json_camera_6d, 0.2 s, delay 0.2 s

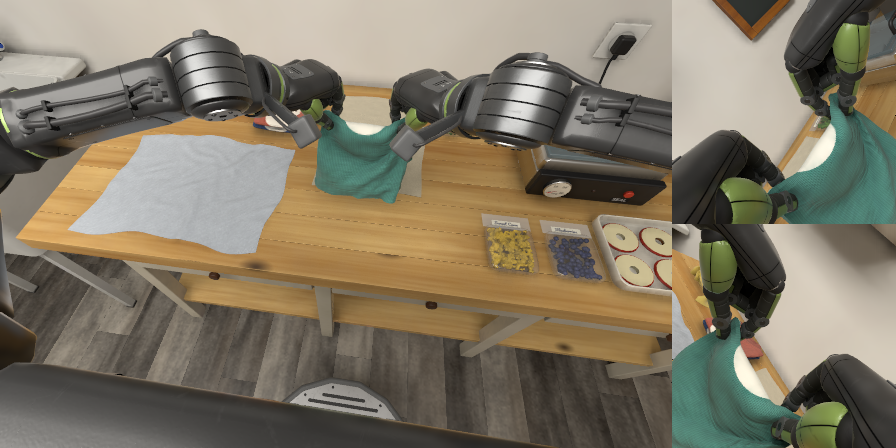R 105 -147 498, -4 24 97, -41 -89 21, 0, tips 14 49 124, 15 65 126, 7 45 63, -10 43 56, -22 42 51. L -15 -161 507, 15 27 95, -63 76 -12, 0, tips 17 -51 123, 15 -66 125, 6 -46 63, -10 -43 56, -22 -42 51. Base. Head 8 56. Camera 1426, 0 -55 -83
{"right": {"position": [0.105, -0.147, 0.498], "rotation": [-0.913, 0.387, -0.131, -0.407, -0.890, 0.206], "gripper": 0.000, "thumb": [0.014, 0.049, 0.124], "index": [0.015, 0.065, 0.126], "middle": [0.007, 0.045, 0.063], "ring": [-0.010, 0.043, 0.056], "little": [-0.022, 0.042, 0.051]}, "left": {"position": [-0.015, -0.161, 0.507], "rotation": [0.758, 0.584, -0.290, -0.634, 0.764, -0.118], "gripper": 0.000, "thumb": [0.017, -0.051, 0.123], "index": [0.015, -0.066, 0.125], "middle": [0.006, -0.046, 0.063], "ring": [-0.010, -0.043, 0.056], "little": [-0.022, -0.042, 0.051]}, "base": [0.000, 0.000, 0.000], "head": [0.141, 0.977]}

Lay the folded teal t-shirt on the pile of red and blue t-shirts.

{"right": {"position": [0.105, -0.147, 0.498], "rotation": [-0.913, 0.386, -0.131, -0.406, -0.890, 0.206], "gripper": 0.000, "thumb": [0.021, 0.089, 0.098], "index": [0.024, 0.022, 0.102], "middle": [0.007, 0.045, 0.063], "ring": [-0.010, 0.043, 0.055], "little": [-0.021, 0.041, 0.051]}, "left": {"position": [-0.015, -0.161, 0.507], "rotation": [0.758, 0.584, -0.290, -0.634, 0.764, -0.118], "gripper": 0.000, "thumb": [0.022, -0.089, 0.098], "index": [0.024, -0.023, 0.102], "middle": [0.006, -0.046, 0.063], "ring": [-0.010, -0.043, 0.056], "little": [-0.021, -0.041, 0.051]}, "base": [0.000, 0.000, 0.000], "head": [0.139, 0.976]}
